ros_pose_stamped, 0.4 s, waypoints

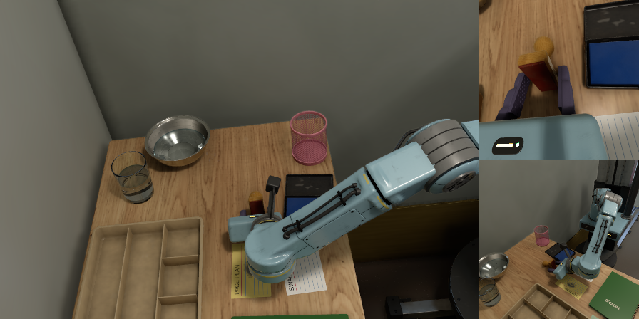R 702 55 789, 0 -87 -48, -100 -1 0, 43. Camera 685 770 1659, 5 -71 -70, -99 4 -12
pose: {position: {x: 0.7021, y: 0.0553, z: 0.7895}, orientation: {x: 0.612, y: -0.607, z: 0.359, w: 0.359}}
gripper: {position: 0.0431}

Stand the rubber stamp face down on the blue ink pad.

pose: {position: {x: 0.6994, y: 0.0500, z: 0.7936}, orientation: {x: 0.674, y: -0.672, z: 0.217, w: 0.217}}
